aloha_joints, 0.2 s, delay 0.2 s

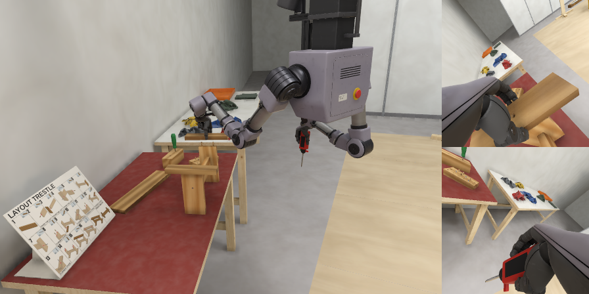R joints -15 1 127 -8 -76 15, 380 -300 180, 0 0 -100, 97 -26 0, 31, tips -7 20 121, 22 61 123, 5 70 125, -14 78 122, -32 66 110. L joints 37 -1 85 25 -94 -37, 625 189 282, 0 -1 -100, -70 71 0, 49, tips 15 -14 125, 23 -79 125, 5 -79 125, -12 -43 56, -28 -40 51. Torso joints 578. Base. Camera -752 1049 801, 78 -53 -34, -58 -81 -6
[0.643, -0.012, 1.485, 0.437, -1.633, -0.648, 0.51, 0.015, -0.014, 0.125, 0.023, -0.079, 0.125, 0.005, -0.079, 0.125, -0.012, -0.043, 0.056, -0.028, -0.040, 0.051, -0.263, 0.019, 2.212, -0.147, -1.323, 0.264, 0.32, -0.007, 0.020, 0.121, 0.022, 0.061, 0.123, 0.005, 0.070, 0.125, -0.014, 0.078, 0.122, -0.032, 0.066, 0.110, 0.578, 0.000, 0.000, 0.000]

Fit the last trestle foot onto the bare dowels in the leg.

[0.632, -0.018, 1.474, 0.424, -1.617, -0.670, 0.36, 0.019, -0.063, 0.106, 0.021, -0.053, 0.119, 0.005, -0.054, 0.117, -0.012, -0.043, 0.056, -0.027, -0.039, 0.052, -0.260, 0.019, 2.213, -0.149, -1.326, 0.263, 0.17, 0.011, 0.067, 0.104, 0.020, 0.040, 0.112, 0.005, 0.054, 0.118, -0.011, 0.071, 0.121, -0.026, 0.067, 0.109, 0.578, 0.000, 0.000, 0.000]
